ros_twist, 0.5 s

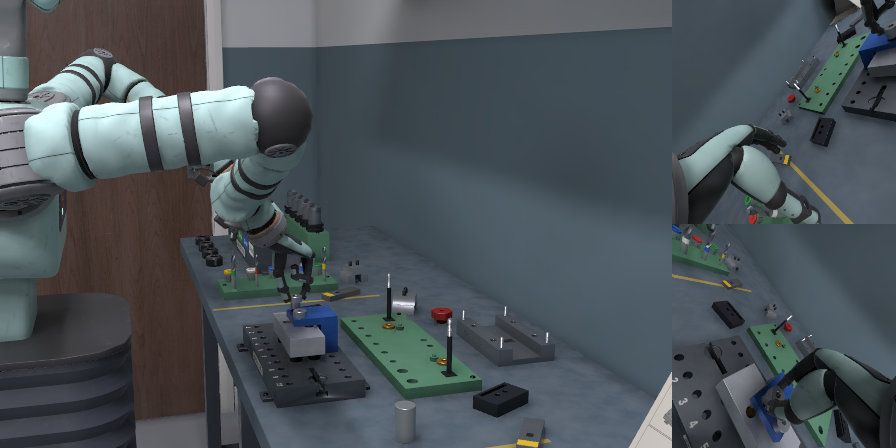R 433 15 120, 0 0 -100, 96 27 0, 8, tips 13 26 105, 13 55 105, 6 37 53. L 426 323 155, 1 -1 -100, -97 25 -1, 79, tips 13 6 104, 20 -85 105, 6 -86 105. Base. Camera 157 -1240 500, 26 94 -20, 96 -27 -1

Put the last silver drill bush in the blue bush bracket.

right_twist: {linear: {x: -0.002, y: 0.000, z: -0.023}, angular: {x: 0.00, y: 0.00, z: 0.00}}
right_gripper: {position: 0.000}
right_thumb: {thumb_x: 0.000, thumb_y: 0.000, thumb_z: 0.000}
right_index: {index_x: 0.000, index_y: 0.000, index_z: 0.000}
right_middle: {middle_x: 0.000, middle_y: 0.000, middle_z: 0.000}
left_twist: {linear: {x: 0.000, y: 0.000, z: 0.000}, angular: {x: 0.00, y: 0.00, z: 0.00}}
left_gripper: {position: 0.080}
left_thumb: {thumb_x: 0.000, thumb_y: 0.000, thumb_z: 0.000}
left_index: {index_x: 0.000, index_y: 0.000, index_z: 0.000}
left_middle: {middle_x: 0.000, middle_y: 0.000, middle_z: 0.000}
cmd_vel: {linear: {x: 0.000, y: 0.000}, angular: {z: 0.000}}
